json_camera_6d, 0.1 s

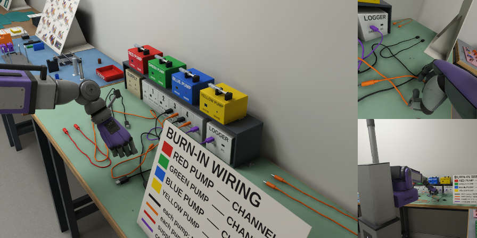R -163 107 1141, 14 72 68, 65 45 -61, 7, tips 17 30 104, 18 66 105, 6 37 87, -8 32 78, -18 33 70. Base. Camera 1530, -1 -86 -51
{"arm": {"position": [-0.163, 0.107, 1.141], "rotation": [0.744, -0.534, 0.402, 0.653, 0.451, -0.609], "gripper": 0.007, "thumb": [0.017, 0.030, 0.104], "index": [0.018, 0.066, 0.105], "middle": [0.006, 0.037, 0.087], "ring": [-0.008, 0.032, 0.078], "little": [-0.018, 0.033, 0.070]}, "base": [0.000, 0.000, 0.000]}

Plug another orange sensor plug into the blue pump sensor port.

{"arm": {"position": [-0.143, 0.092, 1.162], "rotation": [0.620, -0.666, 0.415, 0.758, 0.371, -0.537], "gripper": 0.007, "thumb": [0.017, 0.030, 0.104], "index": [0.018, 0.066, 0.106], "middle": [0.006, 0.037, 0.087], "ring": [-0.008, 0.032, 0.078], "little": [-0.018, 0.033, 0.071]}, "base": [0.000, 0.000, 0.000]}
